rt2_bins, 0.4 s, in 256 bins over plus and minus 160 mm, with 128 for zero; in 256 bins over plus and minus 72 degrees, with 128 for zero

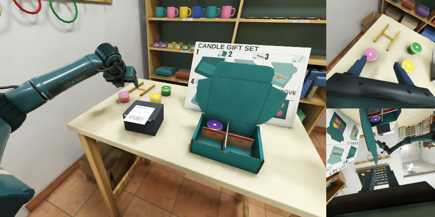R 577 -156 240, 0 100 -8, -100 0 -2, 30. L 607 439 105, 63 24 -74, 35 -93 0, 76. Base. Head 25 32. Camera 111 37 372, 77 35 -53, 42 -91 0

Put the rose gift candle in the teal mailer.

0 128 128 128 128 128 128 186 137 163 124 129 128 131 78 128 128 128 128 128
